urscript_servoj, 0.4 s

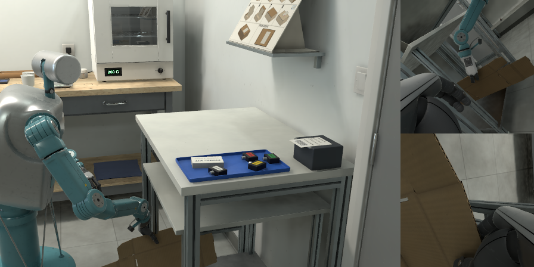R joints 48 22 -59 72 35 -43 -76, 569 -131 404, 57 -26 -78, -19 88 -44, 0, tips 15 38 124, 22 50 125, 2 49 125. L joints -22 50 -13 119 93 -16 -77, 323 206 510, 21 -27 -94, -58 74 -34, 72, tips 15 -3 125, 21 -90 125, 4 -90 125. Torso joints 80. Base. Camera 240 -1781 1442, 29 91 -30, 95 -30 1
servoj([0.8329, 0.3763, -1.0377, 1.2520, 0.6168, -0.7586, -1.3215]) # right
rq_move(255) # right
set_thumb([0.015, 0.038, 0.124]) # right
set_index([0.022, 0.050, 0.125]) # right
set_middle([0.002, 0.049, 0.125]) # right
servoj([-0.3852, 0.8674, -0.2215, 2.0806, 1.6318, -0.2858, -1.3399]) # left
rq_move(64) # left
set_thumb([0.015, -0.003, 0.125]) # left
set_index([0.021, -0.090, 0.125]) # left
set_middle([0.004, -0.090, 0.125]) # left
set_torso([0.080])
set_base([0.000, 0.000, 0.0000])

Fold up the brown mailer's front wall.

servoj([0.8317, 0.3856, -1.0356, 1.2730, 0.6126, -0.7709, -1.3133]) # right
set_thumb([0.017, 0.066, 0.111]) # right
set_index([0.019, 0.034, 0.117]) # right
set_middle([0.005, 0.039, 0.119]) # right
servoj([-0.3852, 0.8679, -0.2218, 2.0807, 1.6308, -0.2854, -1.3389]) # left
rq_move(65) # left
set_thumb([0.015, -0.004, 0.125]) # left
set_index([0.021, -0.089, 0.126]) # left
set_base([0.000, 0.000, 0.0001])
